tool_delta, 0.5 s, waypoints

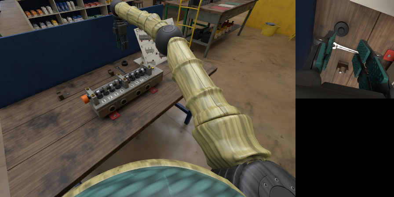R -186 406 919, 0 100 -1, 68 0 -73, 44. Base. Camera 571, 0 73 68, 100 0 0

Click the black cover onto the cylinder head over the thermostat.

R502488592501502500500 B500500500
